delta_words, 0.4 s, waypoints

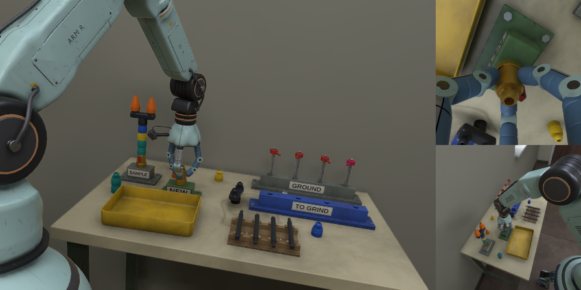R -64 391 915, 0 100 1, 17 -1 99, 22, tips 0 -18 147, 17 9 146, -17 10 146. Base. Camera 469, 3 31 95, 99 -10 0

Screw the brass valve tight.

R right 1 away 1 cw 50 tipleft 1 close 15t500518491i481489489m519488488 B500500500
